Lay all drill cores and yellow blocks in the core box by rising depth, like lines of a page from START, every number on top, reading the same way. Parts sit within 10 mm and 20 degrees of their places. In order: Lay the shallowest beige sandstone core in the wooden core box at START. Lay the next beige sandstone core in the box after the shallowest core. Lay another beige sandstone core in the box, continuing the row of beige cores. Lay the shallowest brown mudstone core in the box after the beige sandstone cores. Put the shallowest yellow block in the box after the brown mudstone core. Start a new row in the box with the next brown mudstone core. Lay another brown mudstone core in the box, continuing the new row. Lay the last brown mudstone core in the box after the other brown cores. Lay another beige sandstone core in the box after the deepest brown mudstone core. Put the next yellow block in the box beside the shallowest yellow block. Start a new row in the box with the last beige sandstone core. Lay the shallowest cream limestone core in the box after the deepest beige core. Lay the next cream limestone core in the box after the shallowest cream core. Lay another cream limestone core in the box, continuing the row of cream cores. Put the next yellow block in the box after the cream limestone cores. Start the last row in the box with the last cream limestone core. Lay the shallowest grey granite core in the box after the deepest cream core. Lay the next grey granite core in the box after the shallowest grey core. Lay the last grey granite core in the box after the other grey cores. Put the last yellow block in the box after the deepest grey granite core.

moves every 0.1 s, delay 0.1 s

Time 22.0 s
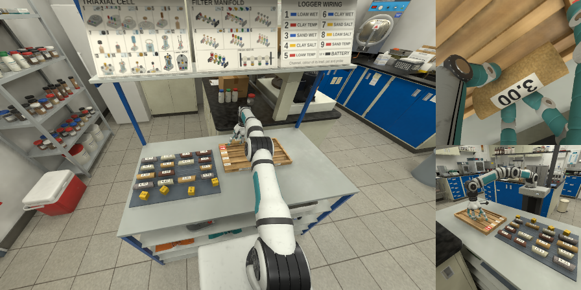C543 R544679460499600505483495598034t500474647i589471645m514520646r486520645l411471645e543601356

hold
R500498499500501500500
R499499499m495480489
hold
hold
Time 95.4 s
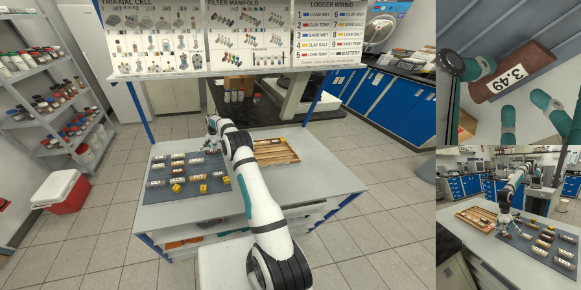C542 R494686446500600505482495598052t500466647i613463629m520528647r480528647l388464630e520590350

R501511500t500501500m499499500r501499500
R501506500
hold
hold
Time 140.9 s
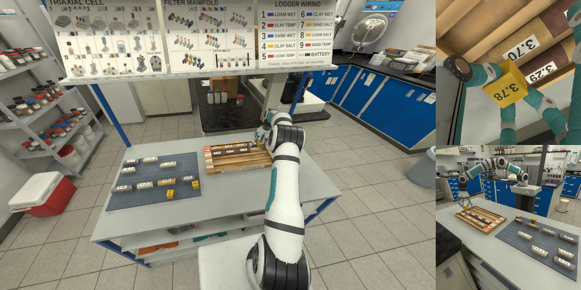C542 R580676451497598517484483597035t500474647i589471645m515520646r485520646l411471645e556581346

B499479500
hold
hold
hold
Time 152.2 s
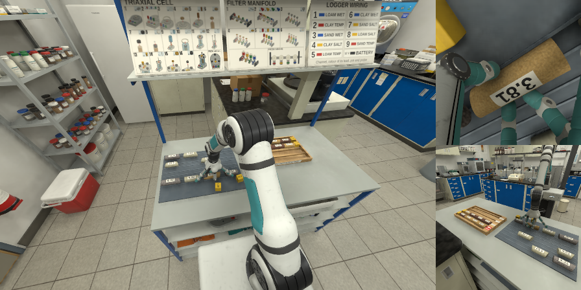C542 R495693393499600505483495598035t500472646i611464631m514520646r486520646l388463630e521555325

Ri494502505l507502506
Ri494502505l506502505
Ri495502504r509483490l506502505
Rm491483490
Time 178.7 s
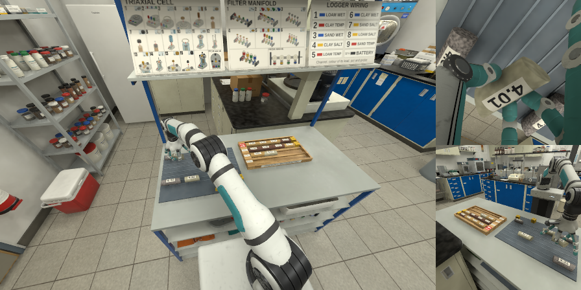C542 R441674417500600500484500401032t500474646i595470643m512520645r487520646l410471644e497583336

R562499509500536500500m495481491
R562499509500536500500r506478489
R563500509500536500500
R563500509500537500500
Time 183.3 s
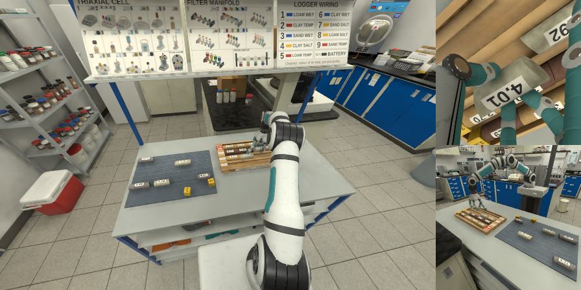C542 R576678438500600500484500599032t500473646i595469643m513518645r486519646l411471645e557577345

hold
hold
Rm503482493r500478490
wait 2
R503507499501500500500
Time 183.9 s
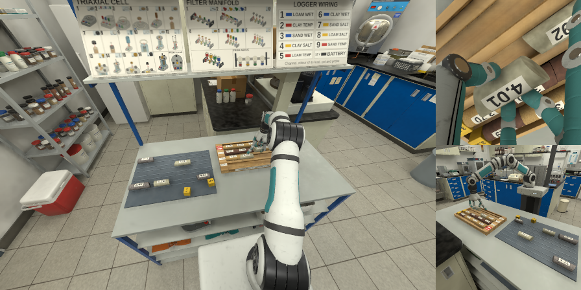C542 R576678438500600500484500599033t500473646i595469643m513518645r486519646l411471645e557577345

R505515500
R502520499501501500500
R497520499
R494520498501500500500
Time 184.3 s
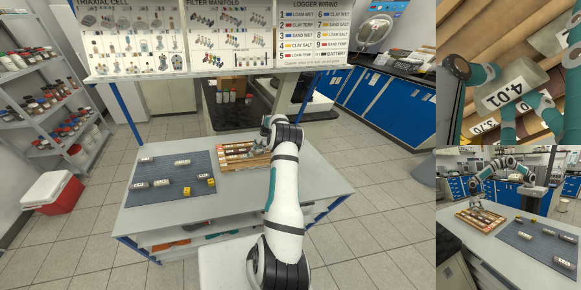C542 R577685438500600501485499599033t500473646i595469643m514518645r486519646l411471645e558579346

R493517497
R493510497m504482493r499478490
R494504498
R496500499
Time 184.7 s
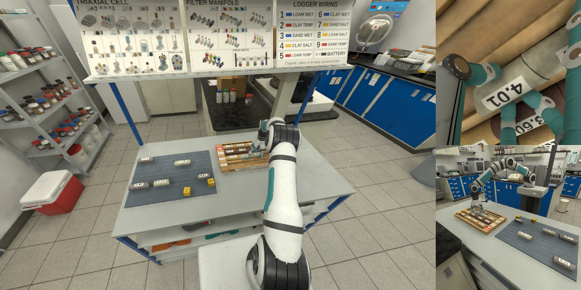C542 R574692437500600502485498599033t500473646i595469643m514518645r486519646l411471645e557581347

hold
hold
Rt500514494i502499499m500492498r502490496
Rt500501500i501500500m500499500r501500500
R498498498t500499500m501500500r499500500
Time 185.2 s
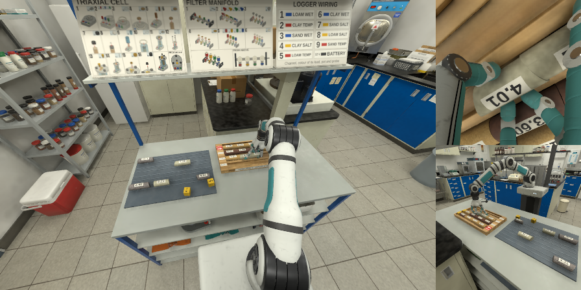C542 R574692438500600502485498599033t500472647i595469643m513519646r486519646l411471645e557582348

R499497498m501500500r499500500
R499497498t500500499m502500499r499500499
R500496498t500499499i502499499m502501499r499501499l498499499
R500489499t500496500i504498497m505504500r496504500l496499498
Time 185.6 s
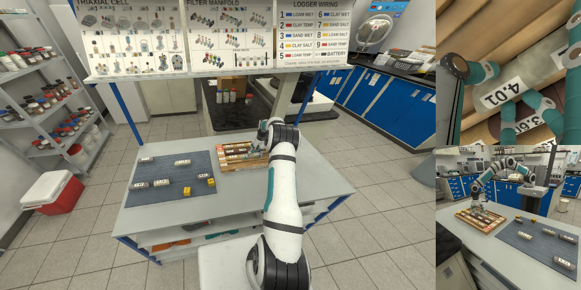C542 R573691437500600502485498599037t500471647i594470644m514520645r485520646l411471645e557581347

R499480499r497504500
R492470498t500499500i508498495m503504501r497504500l491497495
R482465496t500499500i511497492l487496492
R464475494t500498500i510497492m502504501r498504500l487496491
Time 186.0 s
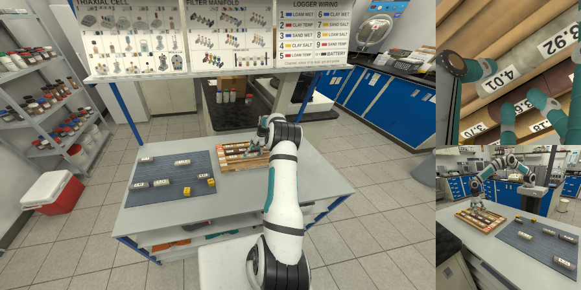C542 R571682437500600502485498599046t500468646i600468640m518524646r481525646l404469642e555577345

R448491491i508497493l488496491
R441499490i507498494l491497493
R441500491501500501500
R441500491i503499497l498499498
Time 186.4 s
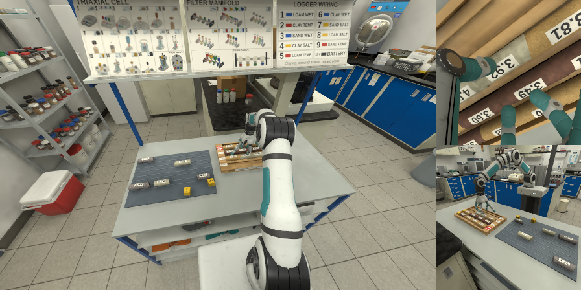C542 R549677434500600502485498599052t500466647i611464631m520527647r480528646l389464631e546569342

R442500490
R442500490l499500499
R442500490
R442500491501499500500l498499498
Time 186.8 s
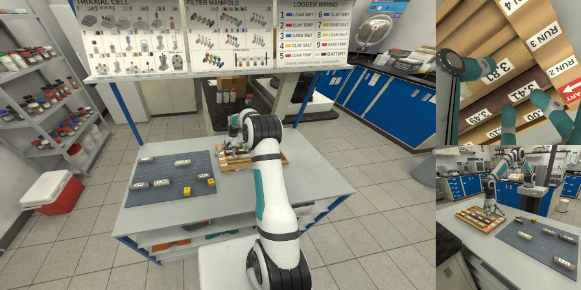C542 R522678430500600503485497599052t500466647i612464629m520527647r480528646l389464631e535567339

R442500491
R442500490l498499498
R442500490500500501500
R442500490
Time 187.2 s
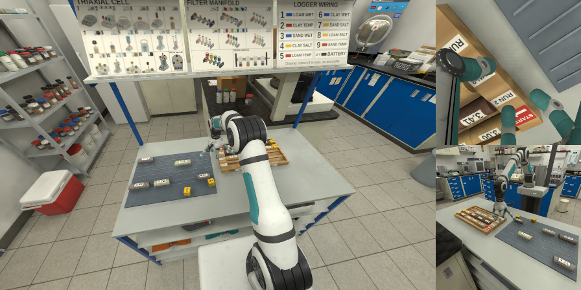C542 R496678426500600504484496599052t500466647i613464629m520527647r480528646l387463629e523567338

R443499491
R443500491501499501500
R443500491
R442500490
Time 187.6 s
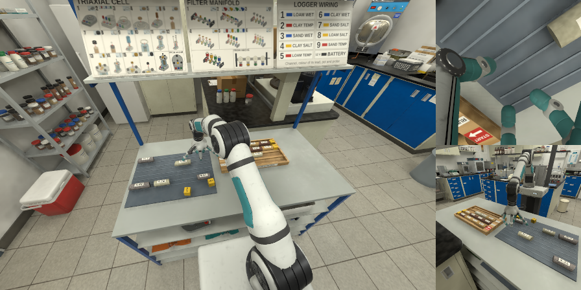C542 R470679423500600504484496599052t500466647i613464629m520527647r480528646l387463629e512572337

R443500490
R448503491
R456505493501500501500
R469506494
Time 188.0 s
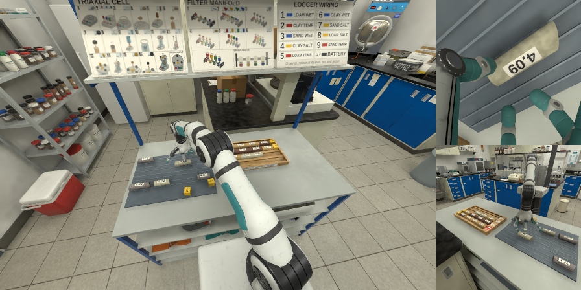C542 R446680419500600504484496599052t500466647i613464629m520527647r480528646l387463629e500580336

R481505496
R492502498
hold
hold
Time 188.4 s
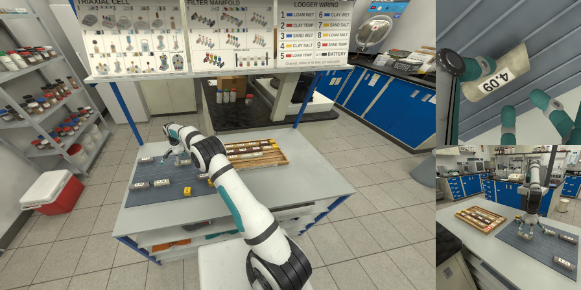C542 R438682418499600505484495599052t500466647i613464629m520527647r480528646l387463629e495586336

hold
R501499499
hold
R502499499
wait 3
R502505500
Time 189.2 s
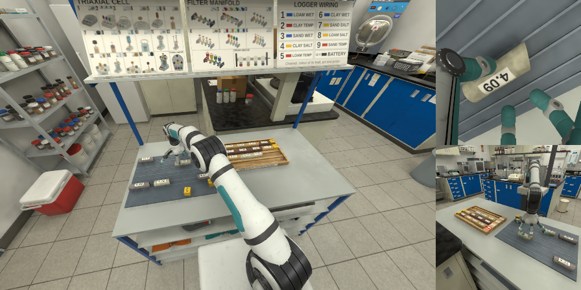C542 R438682418499600505484495599052t500466647i613464629m520527647r480528646l387463629e495586336

R503511500
R502516500
R501517501t500502500m499499500r501499500
R501516500t500502499m499498499l501500500
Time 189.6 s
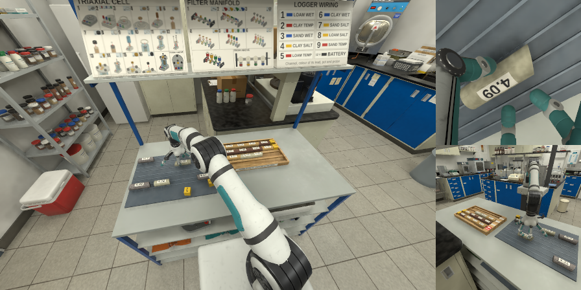C542 R439687419499600505484495599052t500466647i613464629m520527647r480528646l387463629e495589337

R501512500t500506498i497501503m496495498r503496499l502501502
R501506500t500501500i501500500m500499500r499500500l500500499
Rt500503499i499500501m498498499r502498499l501500501
Rt500497501i501499499m502502501r499501501l499500499
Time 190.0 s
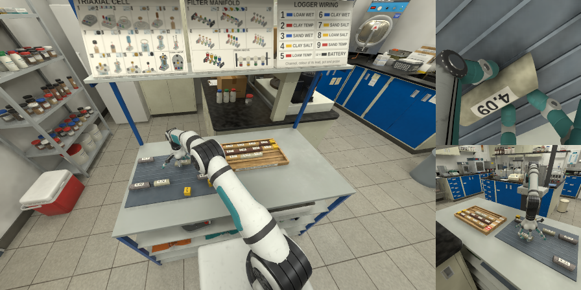C542 R439693419499600505484495599045t500470645i612464630m518524646r481526646l388464630e494592338

Rt500499501m500500501r500500501
Rt500502501i501500499m498498501r502497501
Rr503496500
Rt500505500m497496500r503495500
Rt500499500m497496500r503495500
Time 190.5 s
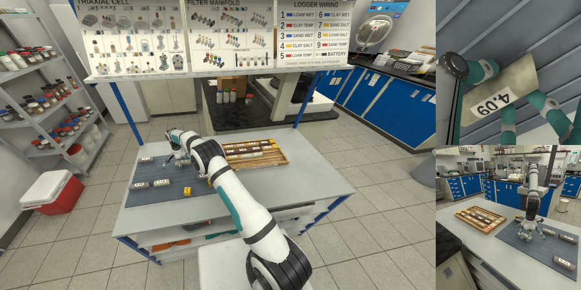C542 R439693419499600505484495599043t500470647i613463629m517523647r483524647l388464629e494592338

Rt500499500m497496500r503496500
Rt500505498m498497498r502497498
Rt500516494i496501504m494491494r507491494l504501503
Rt500523488i494502505m490485490r511485490l506502505
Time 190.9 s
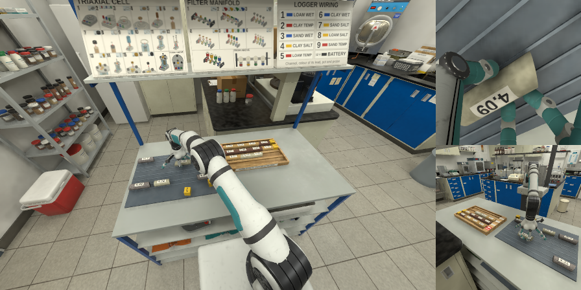C542 R438693419499600505484495599037t500470647i613463629m514520647r485521647l387464629e494592338

Rt500525487i494502505m489483489r512482489l506502505
Ri494502505l506502505
Ri494502505m490482490r509482490l506502505
Ri494502505l506502504
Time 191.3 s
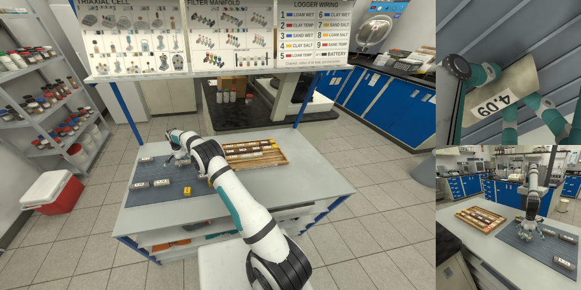C542 R439693419499600505484495599033t500474646i606466635m512520645r488520645l394466635e494592338

Ri494502504m491482490l506502504
Ri494502504l507502504
Rt500523487l507502504
Ri495501503r508482490l506502504
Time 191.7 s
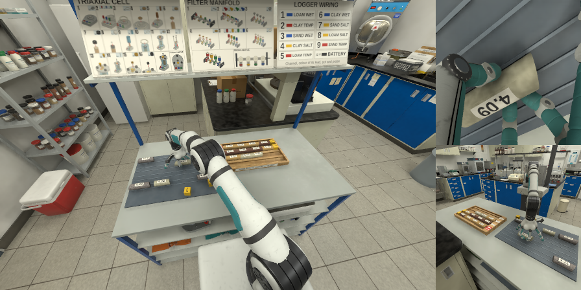C542 R439693419499600505484495599033t500474646i599468640m512520645r488520645l401468640e494592338

R501497499i496501502l505502503
Rm492482490l505502503
Ri498501501
Ri497501501
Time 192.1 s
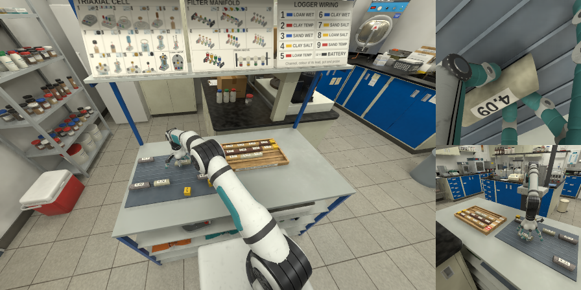C542 R439693419499600505484495599033t500474646i594469643m512520645r487520646l408470644e494592338

hold
R502497499i497501501r507482490l501500500
R502492498
R501484498
R502472498
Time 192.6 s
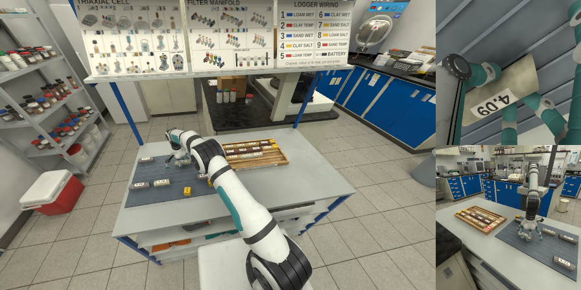C542 R439692419499600505484495599033t500474646i590471645m512520645r487520646l411471645e495591338

R504458497
R517458499m493481490
R538470503
R554485507
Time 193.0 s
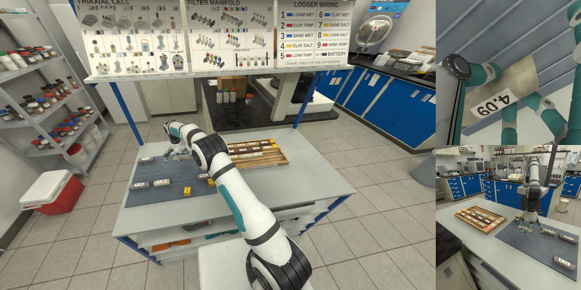C542 R442677419499600506484494598033t500473646i590471645m512520645r487520646l411471645e498582335

R559494508
R560499508
R561499508t500524486m494481490r506481490
R561499508
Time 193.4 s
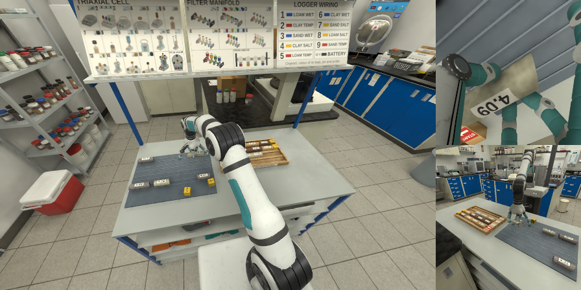C542 R466674422499600505484495598033t500473646i590471645m512520645r487520645l411471645e509571335

R561499508
R560499508
R560499507
R560499508
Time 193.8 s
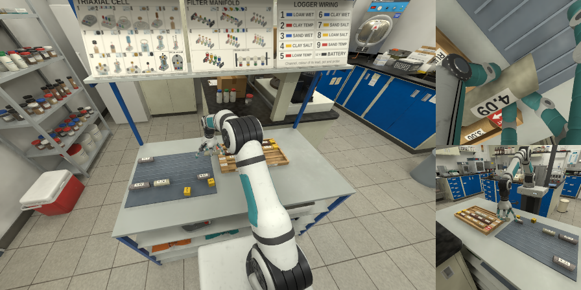C542 R492675426499600505483495598033t500473646i590471645m512520645r487520646l411471645e521566336

R561500508
R561500508
R560499508
R560499508
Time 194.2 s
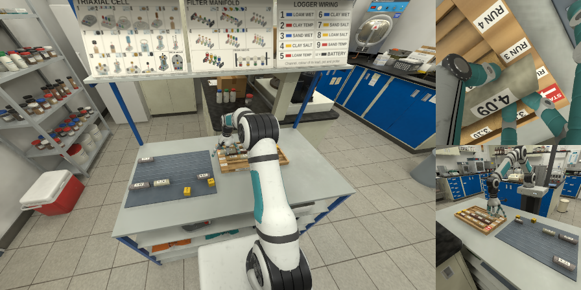C542 R519675430498600505484495599033t500473646i590471645m512520645r487520646l411471645e533564337

R560499508
R560500508m495481490r505481491
R560500508
R560499508500501499500
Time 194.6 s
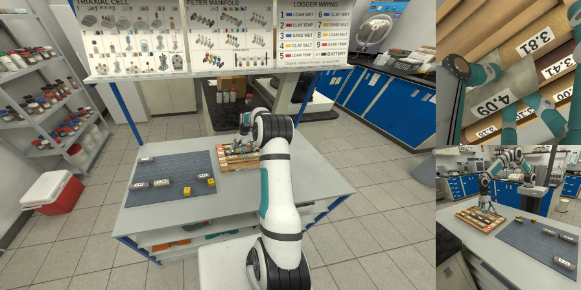C542 R545676433498600505483495598033t500473646i590471645m512520645r487520646l411471645e544566339

R560499508
R560499508
R560500508
R556501507
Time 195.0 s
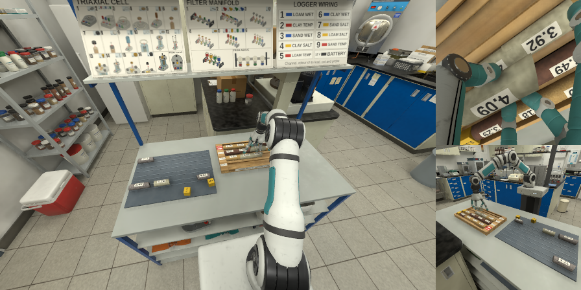C542 R572676437499600505484495599033t500473646i590471645m512520645r487520646l411471645e555572342

R551502506
R541502505
R528503503
R514502501
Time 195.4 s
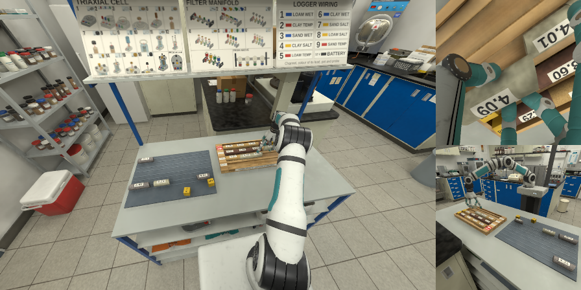C542 R594678440499600505484495599033t500473646i590471645m512520645r487520646l411471645e565582345

R505499500t500525486m496481491
hold
R499498499
hold
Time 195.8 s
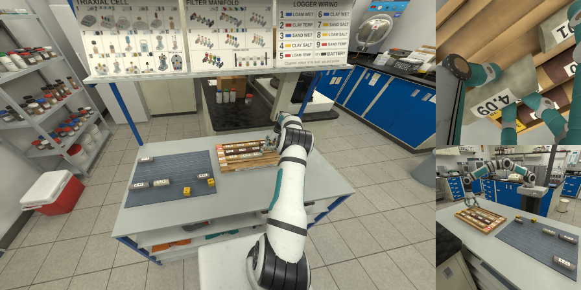C542 R598679441499600505484495599033t500473646i590471645m513520645r487520646l411471645e567584346

hold
hold
R498499499
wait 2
Rt500525485m497481491r504481491
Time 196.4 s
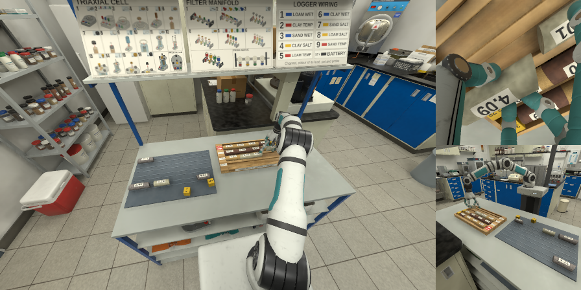C542 R598679441499600505484495599033t500473646i590471645m513520645r487520646l411471645e567584346

hold
R499498498
R497504498502500500500
R495510498503500500500
R493515497502500500500
R492516497502500500500
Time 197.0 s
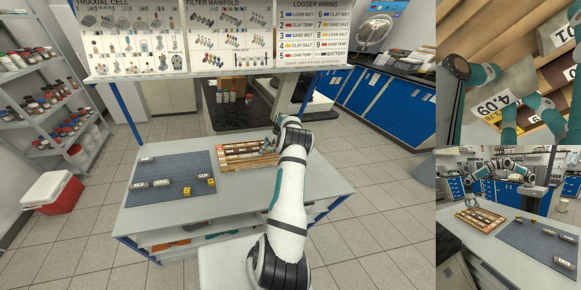C542 R597682441499600507484493599033t500474646i590471645m513520645r487520646l411471645e567583346

R492517497
R493515497
R494511498
R495506498
